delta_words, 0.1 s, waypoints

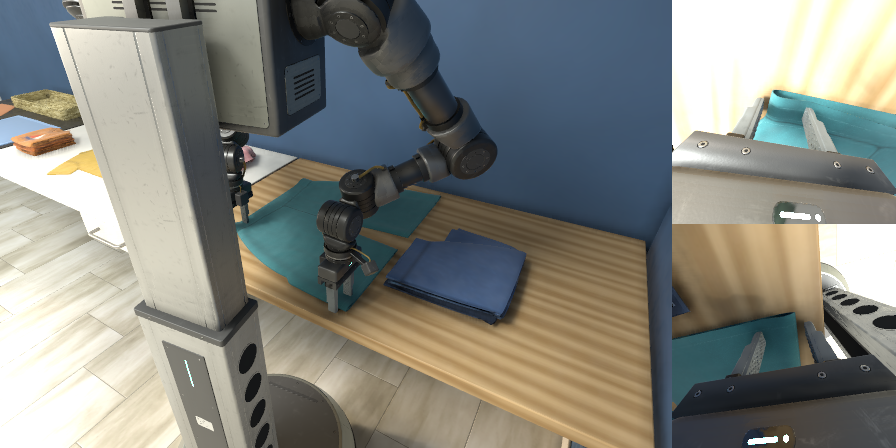R 3 640 706, 0 100 0, -53 0 -85, 55. L -300 640 1035, 0 100 0, 53 0 85, 55. Base. Camera 1460, -1 53 85, 100 1 0

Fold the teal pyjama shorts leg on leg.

R down 3 tipaway 0 L down 2 B500500500
